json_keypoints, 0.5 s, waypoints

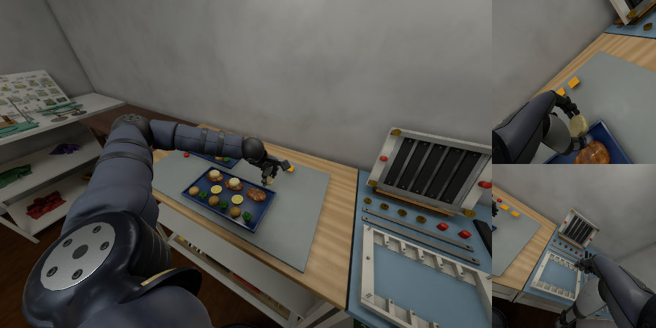R 334 -153 369, 0 0 -100, 100 0 0, 96, tips 15 -12 123, 21 106 124, 4 106 125, -13 107 122, -28 104 102. L 540 303 85, 1 0 -100, -99 -11 -1, 39, tips 15 -16 124, 24 -70 126, 7 -70 126, -10 -41 61, -22 -40 55. Base. Camera 115 56 558, 59 50 -63, 65 -76 0
{"right": {"points": [334.5, -152.6, 489.5, 276.3, -152.5, 369.6, 392.3, -152.5, 369.4], "thumb": [14.9, -12.1, 123.1], "index": [21.1, 105.7, 124.2], "middle": [4.0, 106.3, 125.3], "ring": [-12.5, 106.7, 121.6], "little": [-28.1, 104.4, 102.2]}, "left": {"points": [539.5, 303.3, 205.0, 510.9, 300.2, 84.8, 569.6, 306.4, 85.2], "thumb": [15.3, -15.7, 124.5], "index": [24.0, -69.7, 125.8], "middle": [6.9, -69.7, 125.8], "ring": [-10.3, -41.1, 60.7], "little": [-21.7, -40.1, 55.3]}, "base": [0.0, 0.0, 0.000]}

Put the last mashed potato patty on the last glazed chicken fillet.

{"right": {"points": [334.4, -152.2, 489.1, 276.4, -152.2, 369.1, 392.4, -152.3, 369.1]}, "left": {"points": [484.8, 318.3, 200.0, 462.6, 315.5, 79.9, 507.8, 320.2, 80.1], "thumb": [15.7, -21.7, 123.8], "index": [23.7, -67.6, 125.1], "middle": [6.7, -67.1, 125.1], "ring": [-9.5, -40.4, 61.3], "little": [-21.4, -40.1, 55.4]}, "base": [0.5, 0.0, 0.001]}
